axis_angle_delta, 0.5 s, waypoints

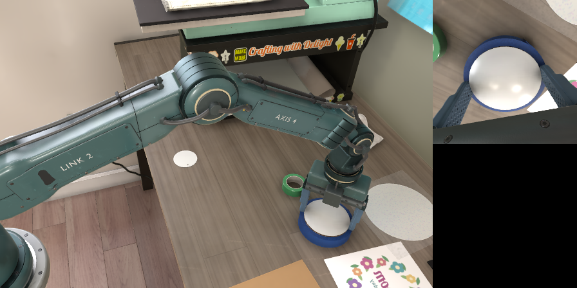R 449 -427 37, 0 0 -100, 0 -100 0, 94. Camera -123 -445 714, 66 32 -68, 45 -89 1

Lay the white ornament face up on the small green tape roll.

position: 0.0 0.1 0.4; gripper: 10.8
